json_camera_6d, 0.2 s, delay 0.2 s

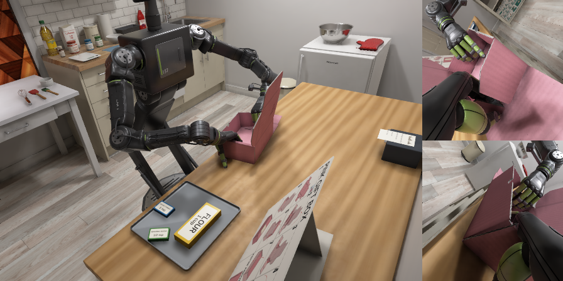R 83 54 1117, 45 76 47, 43 -64 64, 96, tips 7 -28 115, 28 126 113, 6 48 118, -12 48 116, -25 50 104. L 226 -62 1262, 21 94 26, 69 -33 65, 0, tips 14 -42 123, 24 -54 126, 4 -53 124, -13 -52 123, -29 -53 110. Base. Camera 1519, -7 -83 -55
{"right": {"position": [0.083, 0.054, 1.117], "rotation": [-0.783, 0.082, 0.616, 0.433, -0.639, 0.635], "gripper": 0.096, "thumb": [0.007, -0.028, 0.115], "index": [0.028, 0.126, 0.113], "middle": [0.006, 0.048, 0.118], "ring": [-0.012, 0.048, 0.116], "little": [-0.025, 0.050, 0.104]}, "left": {"position": [0.226, -0.062, 1.262], "rotation": [-0.695, -0.044, 0.717, 0.688, -0.330, 0.646], "gripper": 0.000, "thumb": [0.014, -0.042, 0.123], "index": [0.024, -0.054, 0.126], "middle": [0.004, -0.053, 0.124], "ring": [-0.013, -0.052, 0.123], "little": [-0.029, -0.053, 0.110]}, "base": [0.000, 0.000, 0.000]}

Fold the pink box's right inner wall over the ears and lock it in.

{"right": {"position": [0.082, 0.076, 1.123], "rotation": [-0.775, 0.088, 0.626, 0.440, -0.637, 0.634], "gripper": 0.096, "thumb": [0.007, -0.029, 0.114], "index": [0.028, 0.128, 0.112], "middle": [0.005, 0.043, 0.116], "ring": [-0.011, 0.044, 0.114], "little": [-0.023, 0.046, 0.103]}, "left": {"position": [0.225, -0.067, 1.262], "rotation": [-0.694, -0.044, 0.718, 0.690, -0.324, 0.647], "gripper": 0.001, "thumb": [0.013, -0.039, 0.123], "index": [0.025, -0.057, 0.126], "middle": [0.004, -0.057, 0.125], "ring": [-0.014, -0.056, 0.123], "little": [-0.028, -0.056, 0.110]}, "base": [0.000, 0.000, 0.000]}
